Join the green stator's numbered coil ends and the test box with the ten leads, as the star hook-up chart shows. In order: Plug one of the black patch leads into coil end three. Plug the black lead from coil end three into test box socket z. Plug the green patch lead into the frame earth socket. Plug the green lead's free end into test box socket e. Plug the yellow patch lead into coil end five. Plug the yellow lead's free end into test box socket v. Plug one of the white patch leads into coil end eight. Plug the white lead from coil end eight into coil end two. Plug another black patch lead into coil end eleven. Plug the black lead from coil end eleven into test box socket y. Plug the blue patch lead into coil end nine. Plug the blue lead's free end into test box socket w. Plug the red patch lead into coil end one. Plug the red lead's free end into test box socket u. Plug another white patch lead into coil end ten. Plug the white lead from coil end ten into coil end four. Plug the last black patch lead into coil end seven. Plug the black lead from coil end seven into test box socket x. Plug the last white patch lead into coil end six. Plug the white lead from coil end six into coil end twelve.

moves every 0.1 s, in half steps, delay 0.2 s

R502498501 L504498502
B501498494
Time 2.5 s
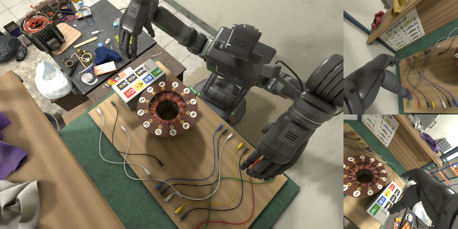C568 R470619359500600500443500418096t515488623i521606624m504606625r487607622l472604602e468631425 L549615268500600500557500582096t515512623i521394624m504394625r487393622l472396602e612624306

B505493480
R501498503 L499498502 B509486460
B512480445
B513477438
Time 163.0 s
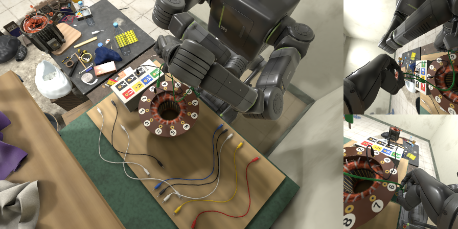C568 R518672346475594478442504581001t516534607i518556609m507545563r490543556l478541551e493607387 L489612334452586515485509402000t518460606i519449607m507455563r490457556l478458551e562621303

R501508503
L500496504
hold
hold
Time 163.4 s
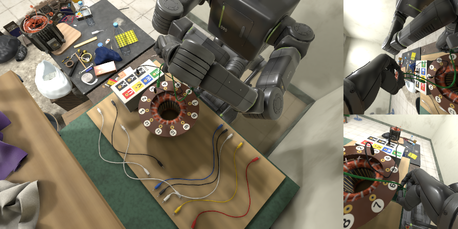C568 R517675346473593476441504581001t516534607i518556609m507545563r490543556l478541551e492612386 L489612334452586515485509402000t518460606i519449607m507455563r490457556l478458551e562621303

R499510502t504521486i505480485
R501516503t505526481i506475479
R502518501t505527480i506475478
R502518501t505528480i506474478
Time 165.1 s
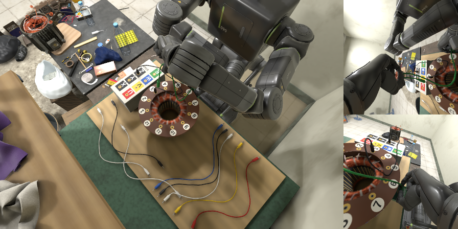C568 R518678346474593476441504581002t516534606i519557609m507545563r490543556l478541551e491615385 L489612334452586515485509402000t518460606i519449607m507455563r490457556l478458551e562621303

Rt500493502i499507500m500499502r500499501l500499501
Rt500491500i499509499m500499505r500499502l501498503
Rt501495500m500498507r500498506l501498505
Rm500499507r500499504
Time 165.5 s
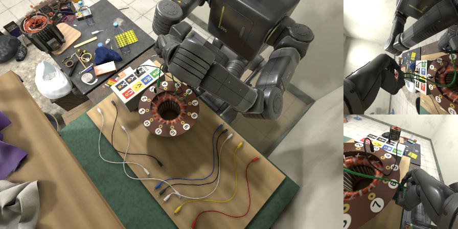C568 R518678346474593476441504581009t516529607i518563609m507544564r490543556l478541551e491615386 L489612334452586515485509402000t518460606i519449607m507455563r490457556l478458551e562621303

Ri499501500m500500506r500499506
Rr500499505l500500502
hold
R503496504l500500502
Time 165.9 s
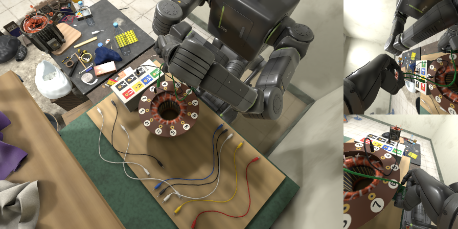C568 R517678346474593476441504581015t517526606i517568608m507543573r490541563l479539556e491615386 L489612334452586515485509402000t518460606i519449607m507455563r490457556l478458551e562621303

R510492512502496501500m500500501r500500501l500500502e504488500
R518486518504492502500e509476500
R522482523504490502500e512472499
R524480524504490502500l501500501e513478498
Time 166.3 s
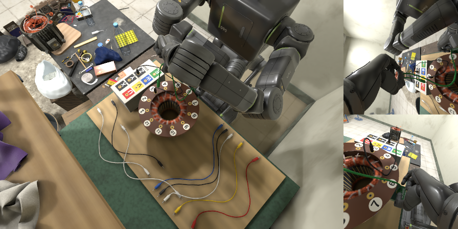C568 R519676347474594476439503579015t517526606i517568608m507543574r490540566l478539559e492613385 L489612334452586515485509402000t518460606i519449607m507455563r490457556l478458551e562621303

R522480523504492500500e512480499
R521482520504492500500e512480499
R515488515502494501500e507488499
hold
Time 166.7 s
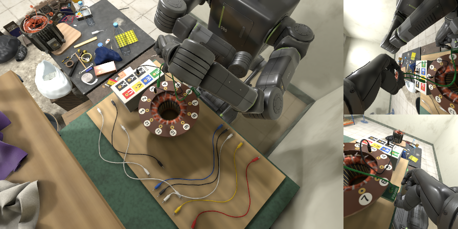C568 R523673351474594477435501576015t517526606i517568608m507543574r490540566l479539559e494609385 L489612334452586515485509402000t518460606i519449607m507455563r490457556l478458551e562621303

hold
hold
hold
hold
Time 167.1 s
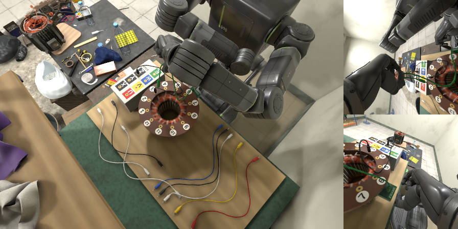C568 R525672352474594477433500575015t517526606i517568608m507543574r490540566l479539559e495608385 L489612334452586515485509402000t518460606i519449607m507455563r490457556l478458551e562621303

R489510494505500496500
R480520487506500492500
R473520483506500492500
R474514484505500494500i500499499
R477506483t500503499i501497498m500500499
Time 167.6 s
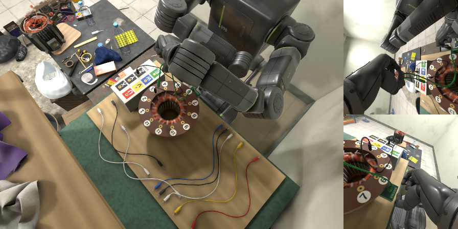C568 R523675351477595480433500575015t517526606i517568608m507543574r490540566l479539559e494610385 L489612334452586515485509402000t518460606i519449607m507455563r490457556l478458551e562621303

R481502485t500501500i500499500m499500500
R489498492t500503499i500497499m500500499r500500499l500500499
Rt500507498i501494498m500500497r500500497l500500498
Rt500500501i500500501m500500501r499500500l500500501
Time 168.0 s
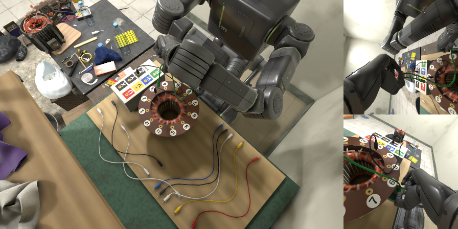C568 R518677347480596482433500575012t517528606i518566607m506543574r490540566l479539559e492611386 L489612334452586515485509402000t518460606i519449607m507455563r490457556l478458551e562621303

Rt500498501r500500501l500500501
Rt500497501m500500502
Ri500501500
R503496504t500502500i500497499
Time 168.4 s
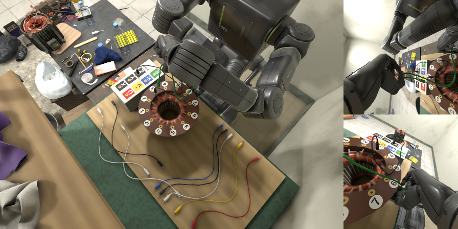C568 R518677346480596482433500575010t517529606i518565608m506543574r490540565l479539559e492611386 L489612334452586515485509402000t518460606i519449607m507455563r490457556l478458551e562621303

Rt500504501i500495500
Rt500504500
Rt500503500i501495500
Rt500502500i501495500
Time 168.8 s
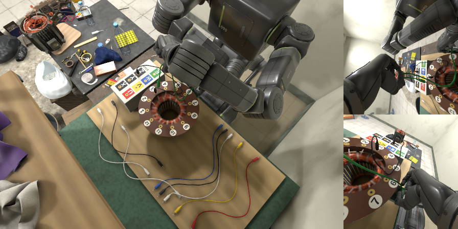C568 R518677346480596482433500575007t517531607i518563608m506543574r490540566l479539559e492611386 L489612334452586515485509402000t518460606i519449607m507455563r490457556l478458551e562621303

Rt500502500i501495500
Rt500502500i500495500
Rt500503500i500495500
Rt500503500i500495500
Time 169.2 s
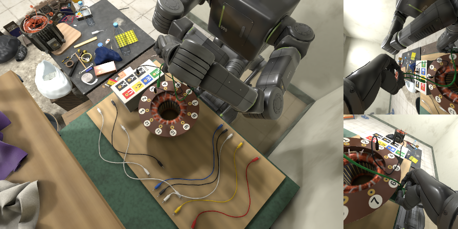C568 R518677346480596482433500575002t517534607i519557608m506543574r490540566l479539559e492611386 L489612334452586515485509402000t518460606i519449607m507455563r490457556l478458551e562621303

Rt500500499i500498500
Rt501503498i501496497m500500499r500500499l500500499
Rt501510494i502490493m500500497r500500497l500500498
Rt502516491i503486489l501500497
Rt502518490i503484489m500500497r500500497
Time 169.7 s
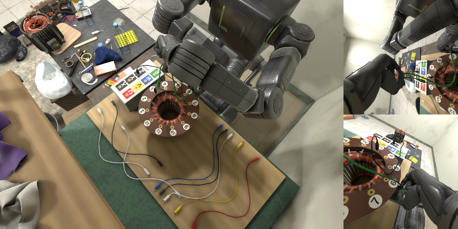C568 R518677346480596482433500575000t517535606i519553608m506543574r490540566l479539559e492611386 L489612334452586515485509402000t518460606i519449607m507455563r490457556l478458551e562621303

Rm500500497r500500497l501501497
Rm500500497r500500497
Rm500500497r500500497l500500498
Rm500500497r500500497l500500498
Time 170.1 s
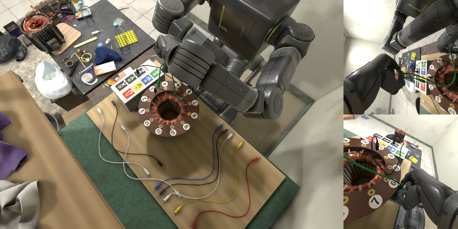C568 R518676346479596482433500575000t517535606i519553608m506543570r490540562l479539556e492611386 L489612334452586515485509402000t518460606i519449607m507455563r490457556l478458551e562621303

hold
Rm500500498l500500498
Rt502515492i502488491m500500501r500500501l500500501
Rt501507497i501497497m500499503r500500503l501499502
Rt501496500i499509499m500499507r500499504l500499506
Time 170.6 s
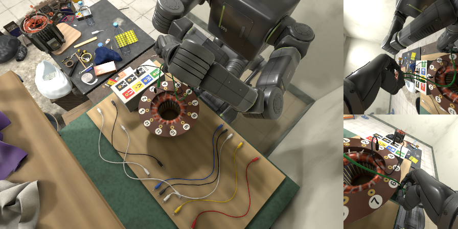C568 R518676346479596482433500575000t517535607i519553608m507543566r491540558l479540553e492611386 L489612334452586515485509402000t518460606i519449607m507455563r490457556l478458551e562621303

Rt500490500i498515499m500500506r499502505
Rt500488501i497516500m500501505r499501504
Rt499493500i498508500r500501503
Rt499499500r500500502l500500501
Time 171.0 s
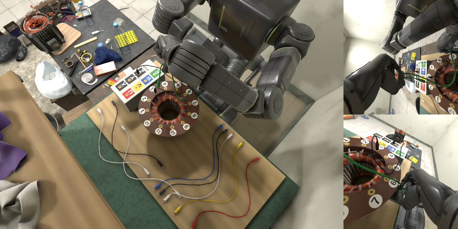C568 R518677346480596482433500575004t518532606i519560607m507542572r490540563l479539558e492611386 L489612334452586515485509402000t518460606i519449607m507455563r490457556l478458551e562621303

Rt500501500i500499501
hold
R503498504i500499500
R513490514496500503500
R525484525495500506500
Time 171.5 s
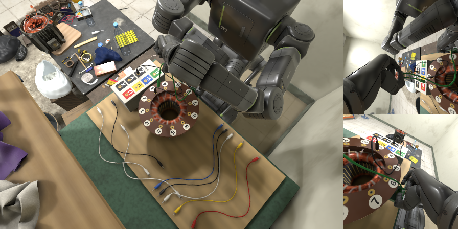C568 R518677346480596482433500575015t517526607i517568608m507543574r490541566l478539559e492611386 L489612334452586515485509402000t518460606i519449607m507455563r490457556l478458551e562621303

R533478531494500508500
R533480531494500508500
R521486520
R509494509
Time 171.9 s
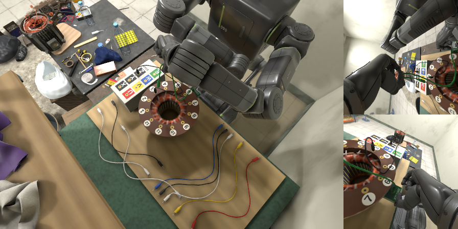C568 R523674351476595479433500575014t517526607i517568607m507543574r490541566l478539559e495608385 L489612334452586515485509402000t518460606i519449607m507455563r490457556l478458551e562621303

hold
hold
hold
R484512492503500495500
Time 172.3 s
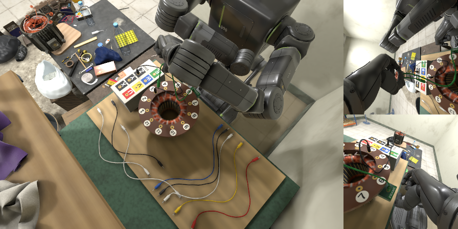C568 R525673352474594478433500575014t517526607i517568607m507543574r490541566l478539559e495608385 L489612334452586515485509402000t518460606i519449607m507455563r490457556l478458551e562621303

R470524480507500490500
R462522473507500490500t500503499i500497499m500500499r500500499
R468510474t500501499i500499500m499500500r500499500
R482502486t500504499i500496499m500500499r500500499l501500499
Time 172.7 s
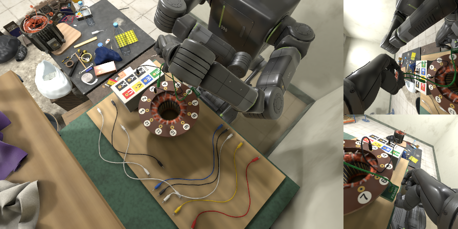C568 R522675350477595480433500575014t517526607i517568607m507543574r490541566l478539559e493610386 L489612334452586515485509402000t518460606i519449607m507455563r490457556l478458551e562621303

Rt500500501i500501501m500500501r500500501l501500500
R501498503500500500500t500499501
hold
Rt500499500
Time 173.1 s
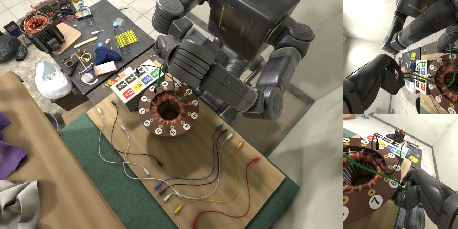C568 R518677346480596482433500575011t517529606i517566607m506543574r490540566l479539559e492611386 L489612334452586515485509402000t518460606i519449607m507455563r490457556l478458551e562621303

Rt500500499i500499500
R499496502t500501500
Rt500503500i500497500
Rt500505500i500495500
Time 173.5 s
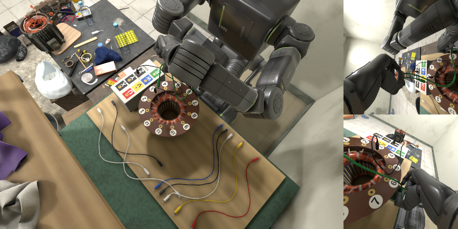C568 R518677346480596482433500575013t517527607i517567608m506543575r490540566l479539559e492611386 L489612334452586515485509402000t518460606i519449607m507455563r490457556l478458551e562621303

Ri500495500
Ri501495500
Ri501495500
Rt500502500i501495500
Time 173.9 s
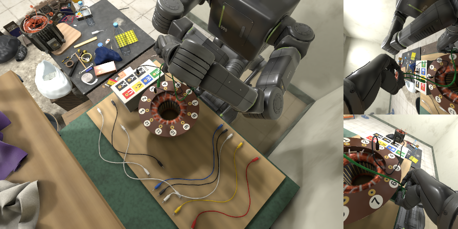C568 R518677346480596482433500575006t517532606i518562608m506543575r490540566l479539559e492611386 L489612334452586515485509402000t518460606i519449607m507455563r490457556l478458551e562621303

Rt500497500i500495500
Ri500495500
Ri500495499
Rt500503499i500498498m500500499r500500499
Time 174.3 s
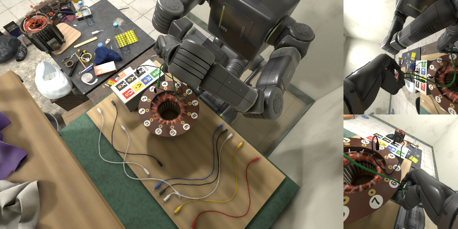C568 R518677346480596482433500575002t517533606i519556608m506543575r490540566l479539559e492611386 L489612334452586515485509402000t518460606i519449607m507455563r490457556l478458551e562621303

Rt501506499i501498498m500500498r500500498l500501499
Rt501506498i501498498m500500497r500500497l500501498
Rt501505498i501497498m500500497r500500497 L501498503
Rt500505498i500495498m500500497l500500498
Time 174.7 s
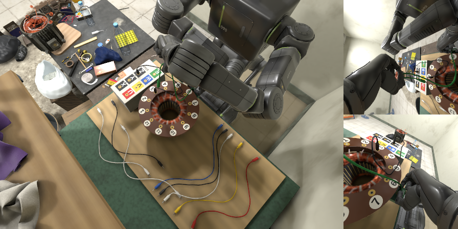C568 R517677346480596482433500575000t517533606i519553607m506543574r490540565l479539559e492611386 L489612334452586515485509402000t518460606i519449607m507455563r490457556l478458551e562621303

Rt500506498r500501498l500500498
Rt500506497i501493497m500500498
Rt501508496i502492496r500501498l500501498
Rm500500498
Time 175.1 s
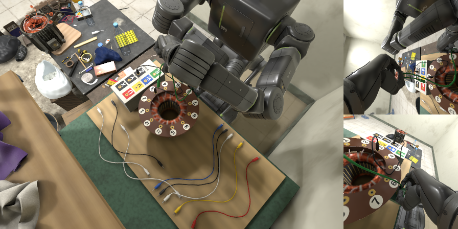C568 R518677346480596482433500575000t518535606i519553608m507543570r490541562l478540556e492611386 L489612334452586515485509402000t518460606i519449607m507455563r490457556l478458551e562621303

Rt501509495i501491495
hold
R501500503t501511495i499491495m500501499r500500499l501500499
R503502504
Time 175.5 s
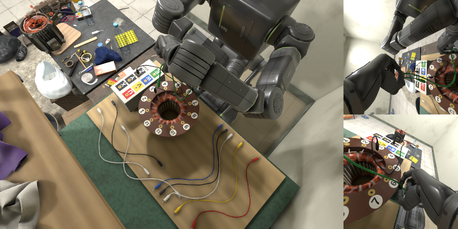C568 R518677346480596482433500575000t518535606i523552607m507543568r490542561l478541555e492611386 L489612334452586515485509402000t518460606i519449607m507455563r490457556l478458551e562621303

Rt502512495i499490494m500501499r500500498
Rt503513493i502488492m500500499l500500499
hold
Rt504514492i503487491m500500499
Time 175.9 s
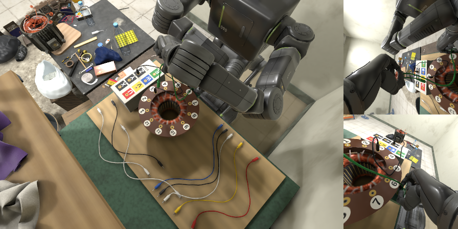C568 R517676346479596482434500575000t515535606i519553608m507544567r490541559l479541554e492611386 L489612334452586515485509402000t518460606i519449607m507455563r490457556l478458551e562621303

Rt504515492i503486491
R506510505e500516496
R509514505t504516491i503485490e498526495
R509520505m500500501e498526495
R510524503t504517491i503484489e501526494
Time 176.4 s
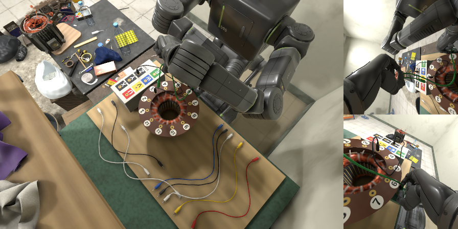C568 R517676346479596481434500575000t515535606i519553608m507544566r490541559l478541553e492612386 L489612334452586515485509402000t518460606i519449607m507455563r490457556l478458551e562621303

R508526502
R507524504t504518491i503483489
hold
hold
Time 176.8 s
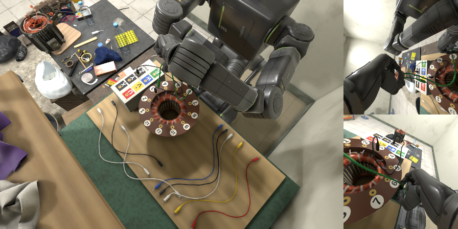C568 R518677346479596481434500575000t515535605i520553607m507544567r490541559l478541553e492614386 L489612334452586515485509402000t518460606i519449607m507455563r490457556l478458551e562621303

Rt505516493i502487492m500500499
hold
R504510509t505513496i502492496m500499501r500500502l500500501
R502502510t504505501i500501501m500499505r500500503l501498503
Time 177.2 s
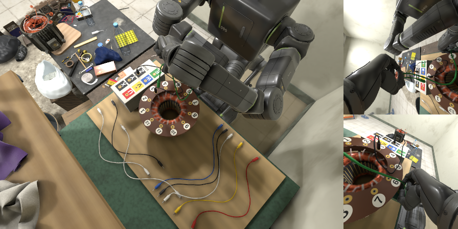C568 R518677345480596481434500575000t514538603i520548604m507544566r490541559l478541553e492615385 L489612334452586515485509402000t518460606i519449607m507455563r490457556l478458551e562621303

Rt503494504i498514503m500498505r500499503l500499506
R503502508t503487504i497521503m500498504r500500502
Rt503486503i497523502m500501504r500500502
Rt501485504i497515501r500500502
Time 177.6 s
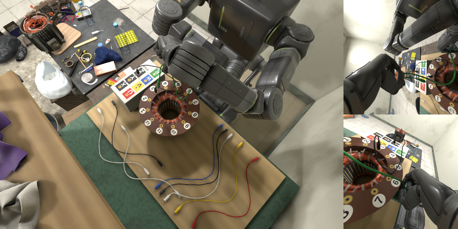C568 R518677346480596482433500575000t515539604i520550605m507543570r490541561l479539556e491615386 L489612334452586515485509402000t518460606i519449607m507455563r490457556l478458551e562621303

Rt500496500i499502500
Rt500501499i500497500r500500502
Ri501496500
R500496504r500500502
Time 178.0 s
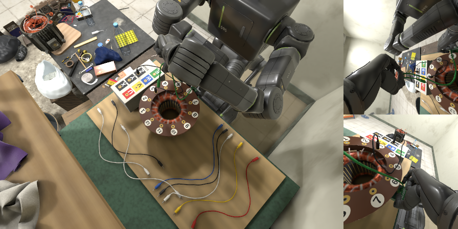C568 R518678346480596482433500575020t518523607i517572608m507544574r490541564l478540559e491615386 L489612334452586515485509402000t518460606i519449607m507455563r490457556l478458551e562621303

R508492511497500501500i500499500r500499501e504486500
R518486518495500504500e510480498
R522482523495500506500e513478498
R524480524495500504500e510480498
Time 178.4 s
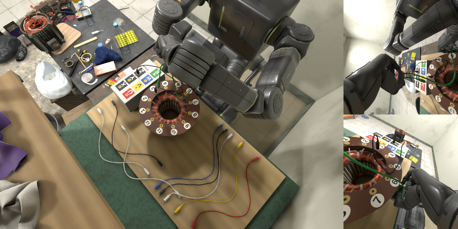C568 R519677347480596481433500575015t518526606i517568608m507544574r490541566l478540559e492614386 L489612334452586515485509402000t518460606i519449607m507455563r490457556l478458551e562621303

R522482523495500504500e513484498
R520484522497500505500e514488496
R513488514498500504500e507488499
hold
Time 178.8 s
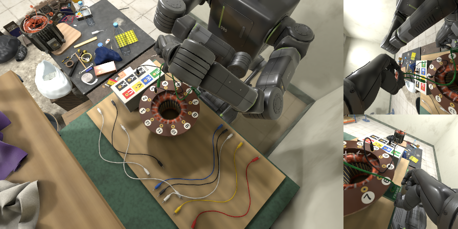C568 R523674351476595478433500574015t518526606i517568608m507544574r490540566l478540559e494610385 L489612334452586515485509402000t518460606i519449607m507455563r490457556l478458551e562621303

hold
hold
hold
R503470508e503472508
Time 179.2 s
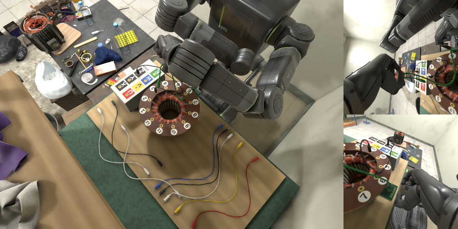C568 R525673352475594477433500574015t518526606i517568608m507544574r490540566l478540559e495608385 L489612334452586515485509402000t518460606i519449607m507455563r490457556l478458551e562621303

R502442514500496500500e502450517
R489438521500484500500e486444531
R473454529500472500500e466462539
R461472531500464500500
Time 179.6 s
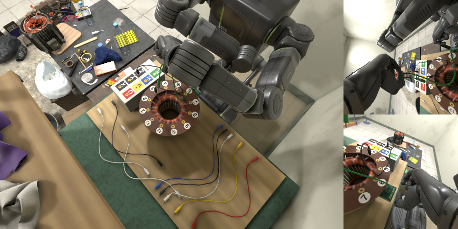C568 R525667353475594477433500574015t518526606i517568608m507544574r490540566l478540559e495603387 L489612334452586515485509402000t518460606i519449607m507455563r490457556l478458551e562621303

R457482530500462500500
R456488529500462500500e452472556
R456488529500460500500e458458566 L501498503
R457488530500460500500e464452574 L503498511
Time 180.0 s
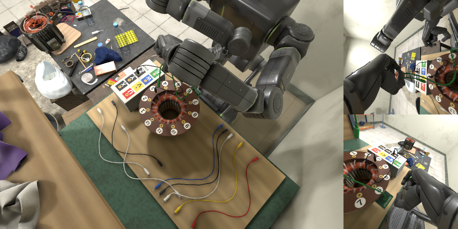C568 R519661358481594472418500557015t518526606i517568608m507544574r490540566l478540559e487597395 L489612334452586515485509402000t518460606i519449607m507455563r490457556l478458551e562621303

R457488530500462500500e464456578 L505498521
R456490529500462500500 L505500525
R456488529500462500500e443504583 L503500524
R456490529500462500500e438520587 L503500524
